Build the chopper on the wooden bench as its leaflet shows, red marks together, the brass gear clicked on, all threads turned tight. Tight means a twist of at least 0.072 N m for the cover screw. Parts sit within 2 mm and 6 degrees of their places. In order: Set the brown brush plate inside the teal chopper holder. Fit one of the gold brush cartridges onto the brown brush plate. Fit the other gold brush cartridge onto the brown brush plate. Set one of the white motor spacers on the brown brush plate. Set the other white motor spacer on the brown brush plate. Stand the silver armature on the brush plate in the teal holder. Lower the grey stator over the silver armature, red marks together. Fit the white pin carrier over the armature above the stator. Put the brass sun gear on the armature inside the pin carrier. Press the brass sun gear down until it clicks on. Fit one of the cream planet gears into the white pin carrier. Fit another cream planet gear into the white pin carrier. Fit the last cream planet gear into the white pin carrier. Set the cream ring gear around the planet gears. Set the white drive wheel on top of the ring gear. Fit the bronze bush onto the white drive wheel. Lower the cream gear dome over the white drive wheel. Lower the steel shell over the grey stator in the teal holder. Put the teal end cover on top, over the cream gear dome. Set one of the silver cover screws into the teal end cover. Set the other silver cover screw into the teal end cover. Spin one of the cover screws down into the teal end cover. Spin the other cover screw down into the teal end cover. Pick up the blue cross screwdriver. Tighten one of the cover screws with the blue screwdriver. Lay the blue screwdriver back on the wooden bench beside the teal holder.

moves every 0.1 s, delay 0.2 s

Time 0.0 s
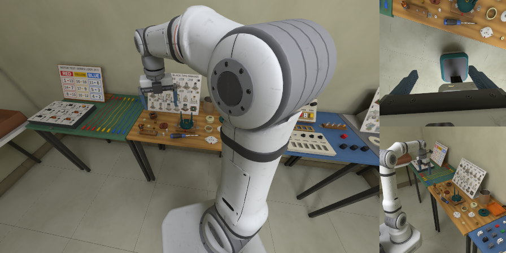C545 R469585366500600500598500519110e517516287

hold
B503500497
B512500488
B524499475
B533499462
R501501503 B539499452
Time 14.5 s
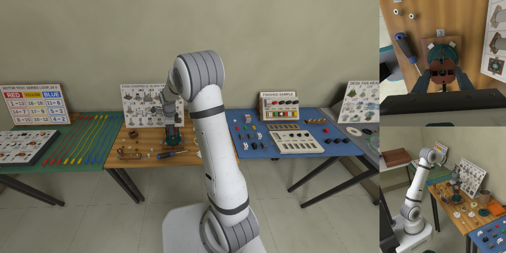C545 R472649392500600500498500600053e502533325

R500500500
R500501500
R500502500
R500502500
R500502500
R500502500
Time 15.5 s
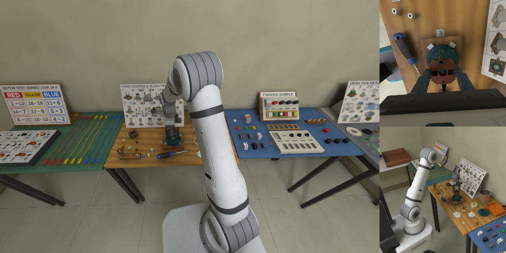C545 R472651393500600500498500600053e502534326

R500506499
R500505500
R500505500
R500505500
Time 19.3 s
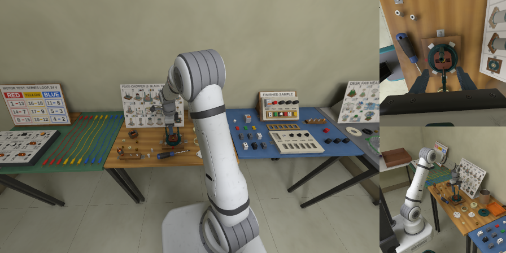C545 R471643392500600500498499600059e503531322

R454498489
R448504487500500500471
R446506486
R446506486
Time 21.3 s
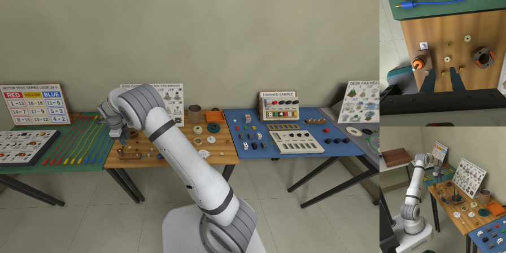C545 R404655377499600500499500600030e467552323

R517523500500499500500
R520528500500498500500
R520529499500498500500
R517526499
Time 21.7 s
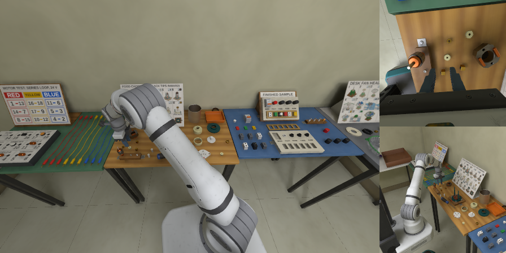C545 R409662377499600500498500600030e468553325

R511519499500499500500
R505513500
R501507500
hold
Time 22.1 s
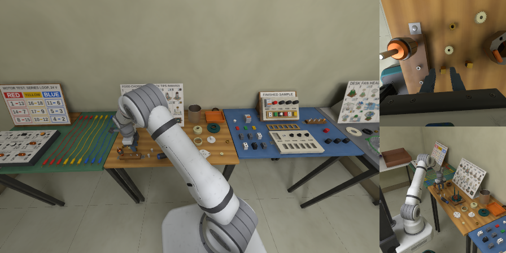C545 R415672376499600500496500600030e468555327

R500500500
R500500500500500500470
hold
hold
hold
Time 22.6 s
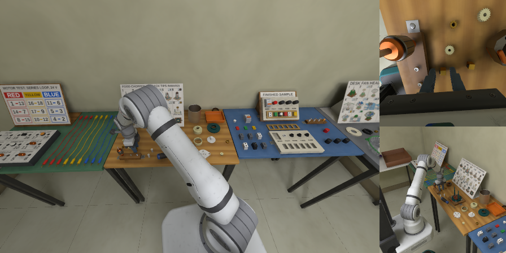C545 R415674376499600500496500600030e468555327

hold
hold
hold
hold
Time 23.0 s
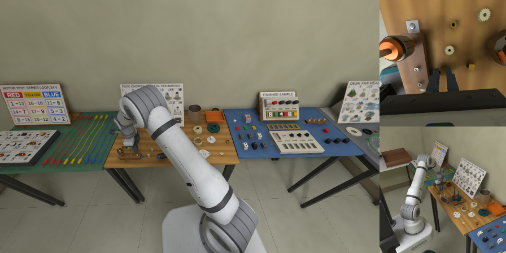C545 R415674376499600500496500600014e468555327

R502491500
R505481501501500500500
R514470505
R525465509
R535465513
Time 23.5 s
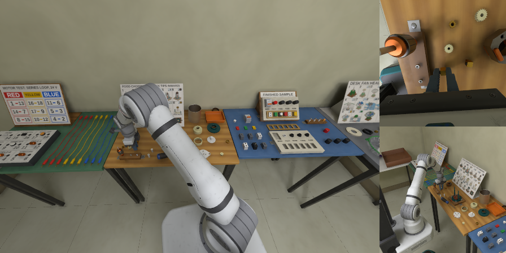C545 R417669377499600500496500600014e471551325

R539467514500501500500
R541468515
R541467515500501499500
R542467516
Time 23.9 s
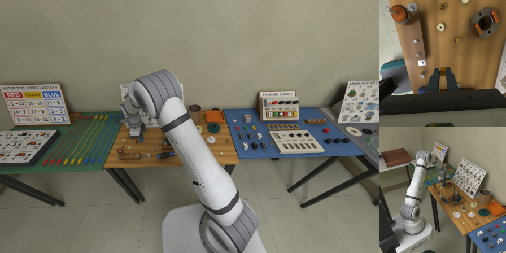C545 R431654382499600501496499600014e483540323

R542469516
R543472516
R544476516500501499500
R545484517
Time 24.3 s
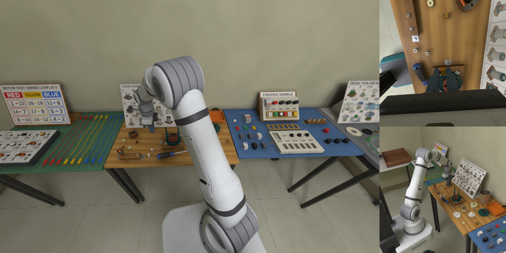C545 R449641388499600501497499600014e495533321

R544494516
R534508513
R522521508500501500500
R511536504
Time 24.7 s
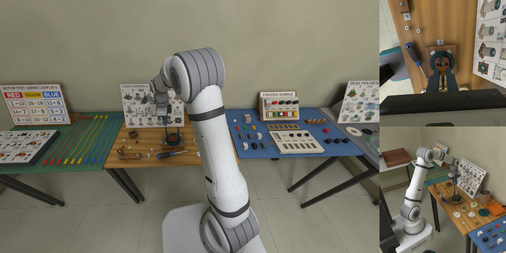C545 R468636395499600501498499600014e503531322

R504545502500500500500
R500545500
R499538500
R500527499
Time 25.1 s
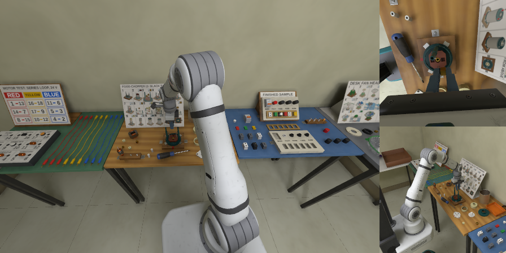C545 R472651397500600500498500600014e501537329

R500518499
R500508500
R500502500
hold
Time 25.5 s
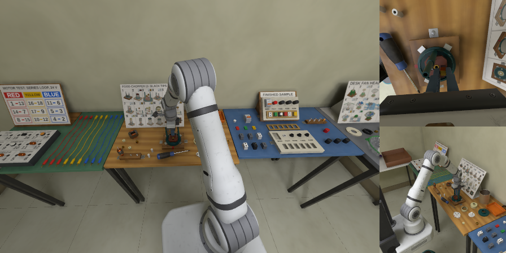C545 R472662396500600500498500600014e499540333

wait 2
R499501500
hold
R500502500
R500502500
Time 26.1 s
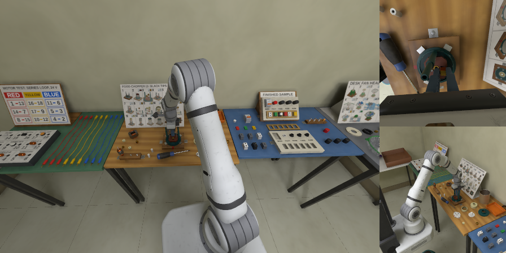C545 R472662397500600500498500600014e499540333

R500503500
R500502500
R500502500
hold
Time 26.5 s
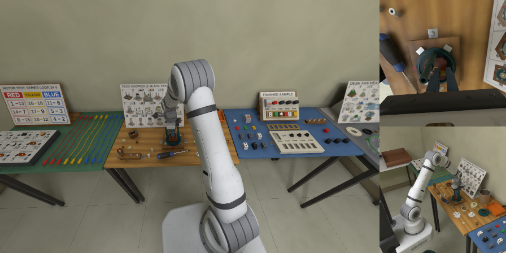C545 R472663397500600500498500600014e499541334

R500502500
hold
hold
hold
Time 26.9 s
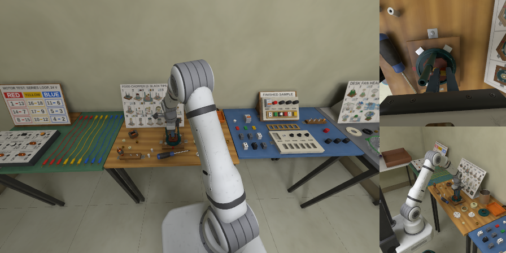C545 R472664397500600500498500600014e499541334

R500500499500500500510
R500500499500500500506
hold
hold
R500495500
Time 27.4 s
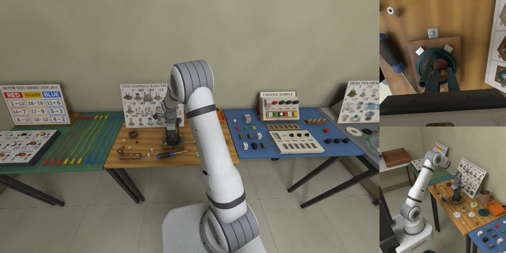C545 R472664396500600500498500600020e499541334

R500486500
R500473500
R500460500
R499454500
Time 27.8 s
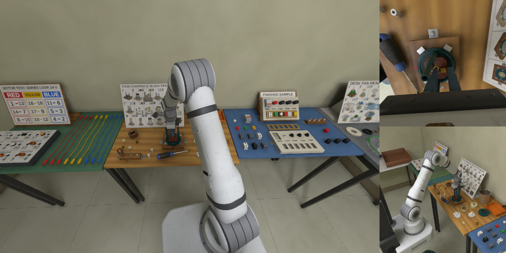C545 R472659396500600500498500600020e500539331

R498455499
R490465499499500500500
R477478499499501500500
R463492498
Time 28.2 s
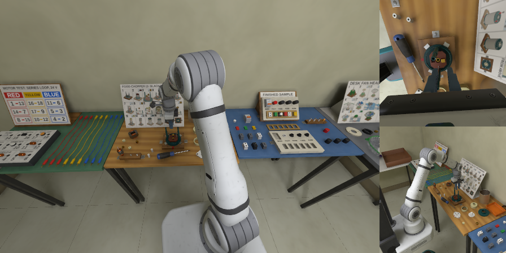C545 R470641396499600500498500600020e502533324

R453503497500502500500
R449511496500502500507
R449517496500502500500
R449521497500502500500
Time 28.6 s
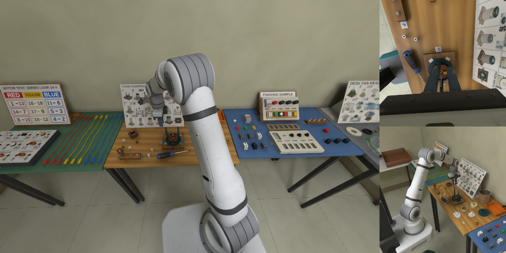C545 R452641396500600500501500600020e494537326

R450522497500502500500
R451522497500502501500
R451522496500502501500
R451522497500502501500
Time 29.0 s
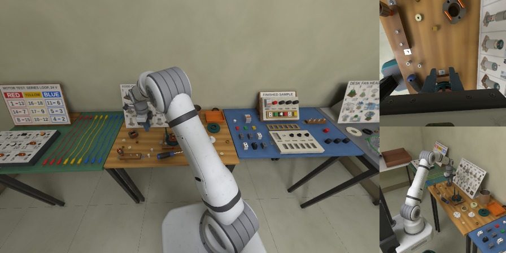C545 R431650394500600500504500600027e481547330

R451522497500502501500
R455521497501502501500
R461519497501502500500
R471516498
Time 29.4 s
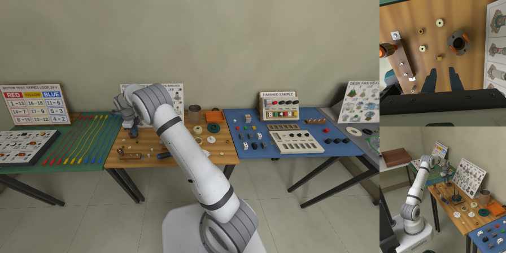C545 R411659393500600500507500600027e468560332

R482513499500501501500
R491509499
hold
hold
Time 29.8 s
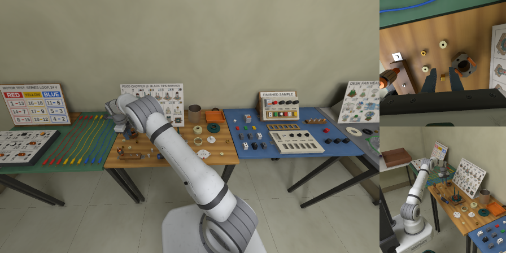C545 R402665393500600500508500600027e463568333

hold
hold
hold
R506500499500500500504
R513500498
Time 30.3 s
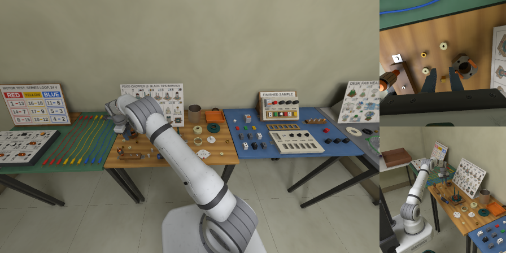C545 R402665393499600500508500600027e463568333

R520500497500501500500
R523501497500502499500
R520504497
R514507498
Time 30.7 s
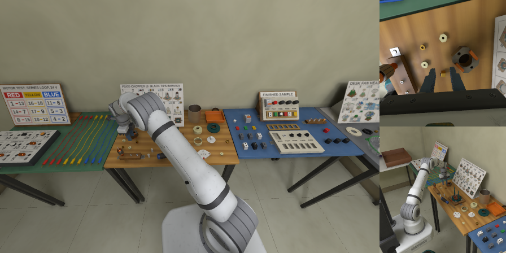C545 R409665392500600500510500600031e466563333

R507513499
R502517500
R500517500500500500500
R500512499
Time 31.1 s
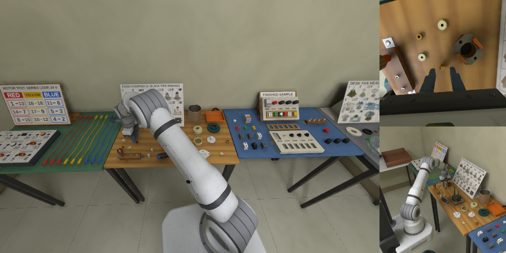C545 R412670391500600500510500599031e467563333

R500505499
hold
R500500500
R500500500500500500470
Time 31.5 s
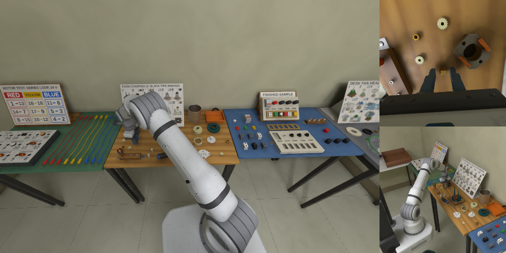C545 R412674391500600500510500599031e466564334

hold
hold
hold
hold
hold
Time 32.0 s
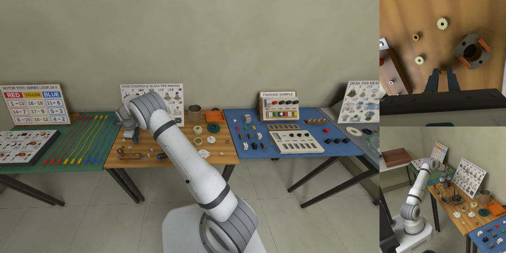C545 R412674391500600500510500599014e466564334

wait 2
R503490500500503500500
R506481500500509500500
R514474499500520500500
R521474499500530500500
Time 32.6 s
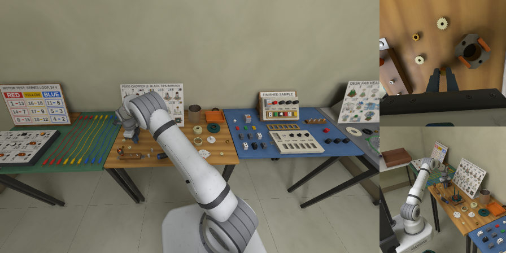C545 R413671391500600500514500599014e468562333

R525475500500536500500
R527478499500537500500
R526481499500537500500
R526481499500537500500
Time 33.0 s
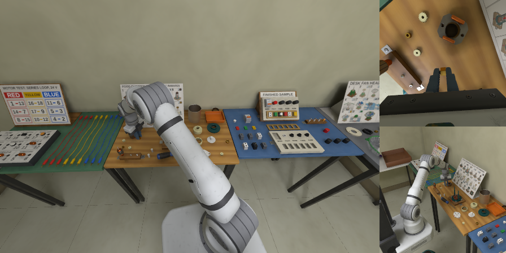C545 R422661391500600500555500584014e475552330

R526481499499538500500
R526481499499538500500
R526481499500538500500
R526481499500537499500
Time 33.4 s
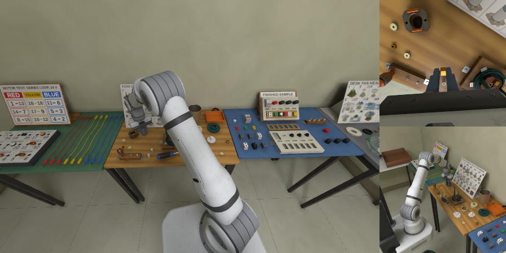C545 R433653390499600500590501543014e483544327

R526481499500537499500
R526481499500537500500
R526480500500538500500
R526481500500538500500
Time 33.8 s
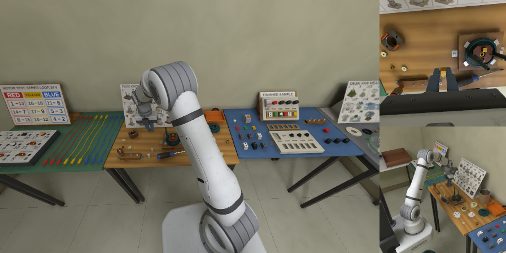C545 R444645390500600500599500489014e490537323

R526484499500537500500
R526487499500537500500
R526490499500538500500
R525493499499538500500
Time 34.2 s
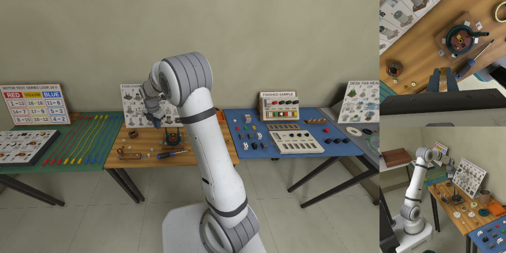C545 R455638389500600501579501439014e498531320

R526496499499537499500
R524498499500534499500
R515499499500522500500
R505499500500509500500
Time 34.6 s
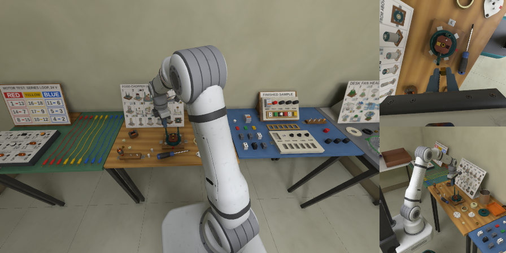C545 R466635389500600500536500407014e503529317

hold
R500500500
R502501499500501500500
R508508499501511500500
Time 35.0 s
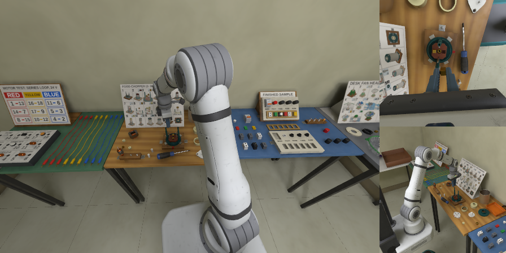C545 R468635389500600500522500403014e504528317

R514518500501520500500
R512533500500516501500
R505545500
R500548500500501500500
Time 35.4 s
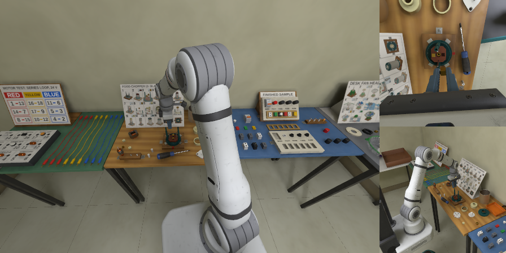C545 R472640389500600501504501400014e504529320

R499541500
R500529500
R500519500
R500509500
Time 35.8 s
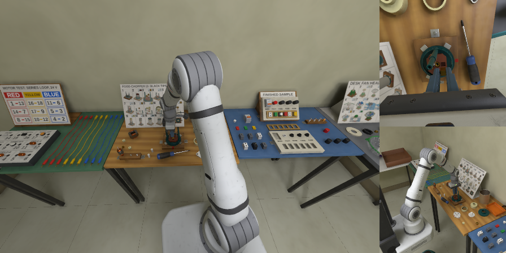C545 R472659389500600500502500400014e500536328

hold
hold
hold
hold
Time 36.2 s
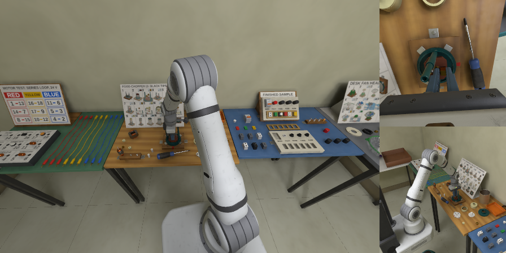C545 R472662389500600500502500400014e500537329

R500500500
R500501500500499500500
hold
R500501500500499500500
R500502500
R500503500
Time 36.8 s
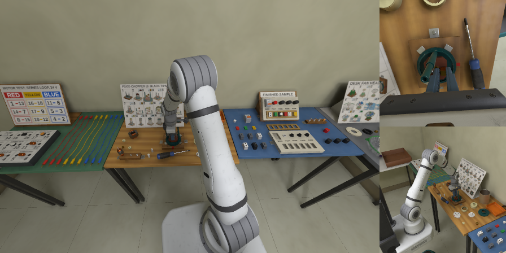C545 R472663389500600500503500400014e500537329

R500503500
hold
R501501500
R501501500
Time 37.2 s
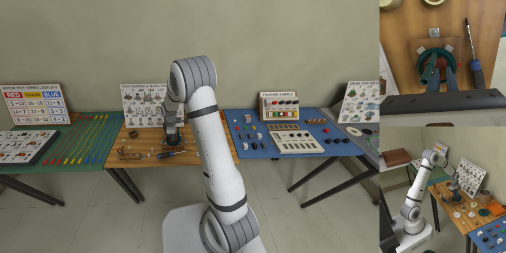C545 R472664389500600500504500400014e499538330

R500502499
hold
R500500500
hold
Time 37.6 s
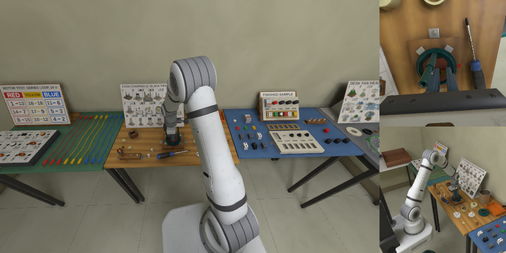C545 R472664389500600500504500400014e499538330

hold
R500500500500500500510
R500500500500500500506
hold
hold
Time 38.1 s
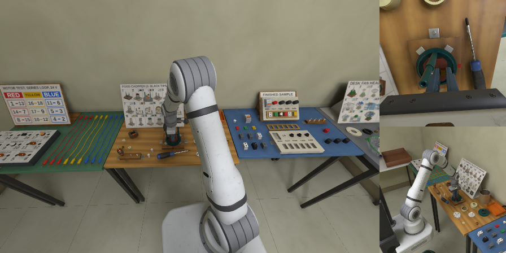C545 R473664389500600500504500400015e499538330

R500494499
R500485499
R500471500
R500458500
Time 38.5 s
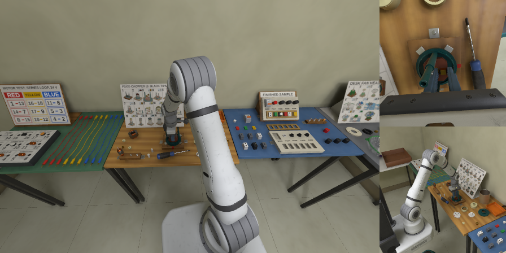C545 R473663388500600500504500400020e500537329

R499452499
R497455497
R489466492
R477480483499501500500
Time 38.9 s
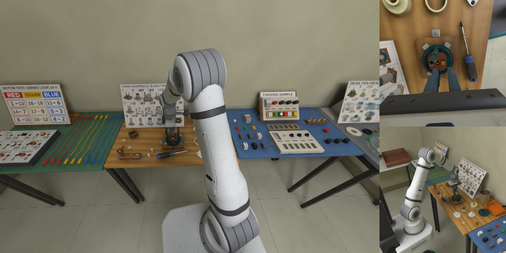C545 R472646388500600501504501400020e504530320

R468496476
R466510474500501500500
R471526478500501500508
R478541484
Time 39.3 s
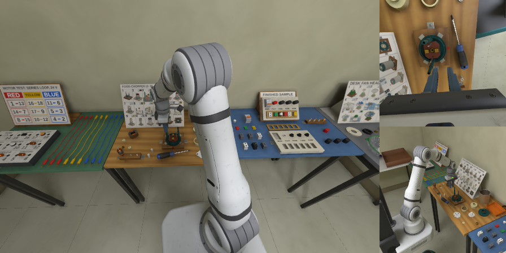C545 R462639381500600500503500400020e500528315

R485548490
R491545494
R495535496
R498524498
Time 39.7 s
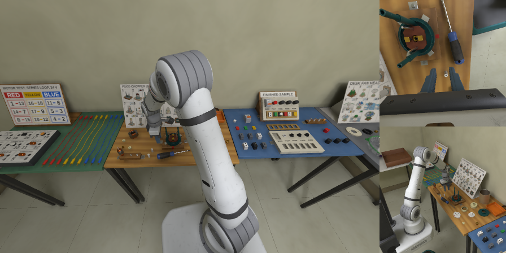C545 R453656375500600500502500400028e492534320

R499514500
R500506500
hold
hold
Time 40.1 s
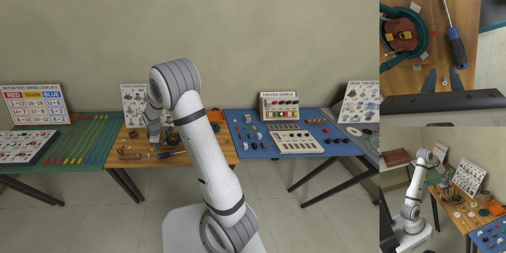C545 R452666374500600500502500400028e489538323

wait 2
R495501499
R489503499
R482506499
R478508498
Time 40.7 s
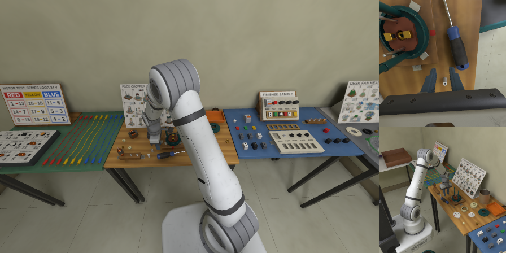C545 R451666374500600500502500400028e487538324

R479510498
R484511499
R491510500
R497509500
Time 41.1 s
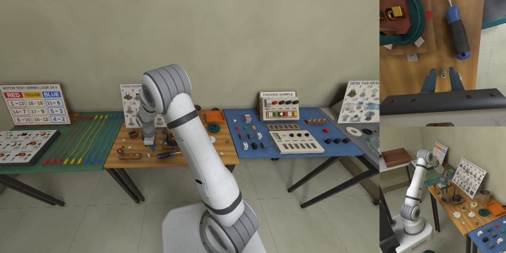C545 R443670374500600500502500400028e482542325

hold
hold
hold
R500500499500500500473
